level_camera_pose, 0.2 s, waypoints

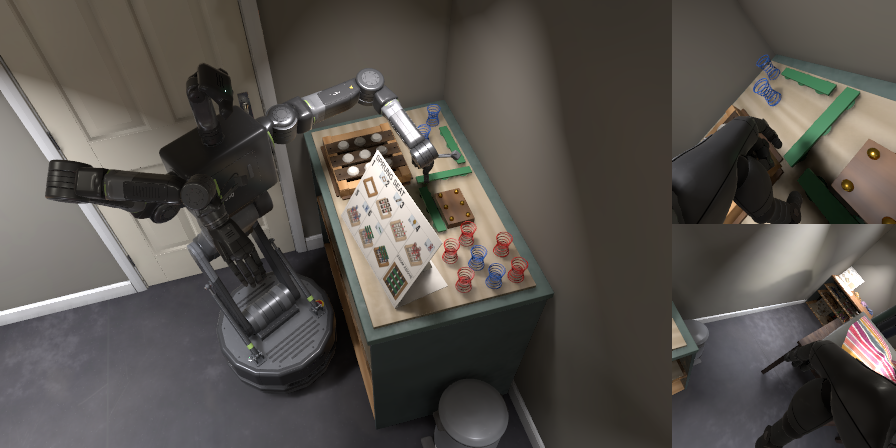R -307 1144 782, 0 100 0, 66 0 -75, 96, tips 15 -12 123, 21 106 124, 4 106 125, -13 107 122, -28 104 102. L 207 1490 1365, 3 100 -3, -8 -3 -100, 40, tips 15 -9 117, 15 -85 117, 6 -43 74, -10 -40 66, -21 -39 60. Base. Camera 1607, -6 79 61, 100 8 0
R423786446500600500566500425096t500500500i500500500m500500500r500500500l500500500 L552872591503600497492497400040t500500500i500500500m500500500r500500500l500500500 B500500500

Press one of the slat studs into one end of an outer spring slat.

L559877584501600499487499401040t501500500r500501499 B500500499
